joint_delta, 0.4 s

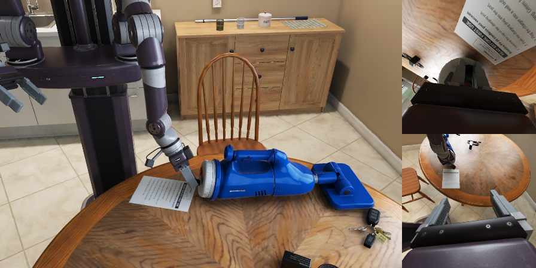R joints 13 4 31 132 96 51 -4, 368 -83 349, 39 70 -60, 92 -28 27, 94. L joints 15 42 61 70 52 -26 28, 431 368 62, 27 43 -86, -95 -3 -31, 22. Torso joints 807. Camera 1232 298 769, -83 10 -54, 12 99 0

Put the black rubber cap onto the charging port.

R501500500500499500500500 L480635235618808517144478
